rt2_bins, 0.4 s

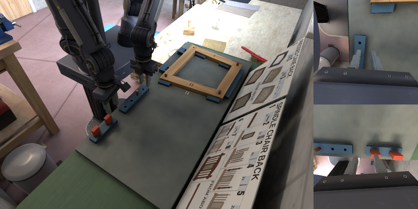R 307 -305 112, 0 0 -100, 15 -99 0, 42. L 325 -107 103, 0 0 -100, 100 0 0, 26. Base. Camera 752 -663 719, -37 56 -74, 84 54 0

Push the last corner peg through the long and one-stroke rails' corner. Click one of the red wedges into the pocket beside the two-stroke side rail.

0 126 107 101 128 128 103 159 115 105 104 128 128 128 196 128 128 128
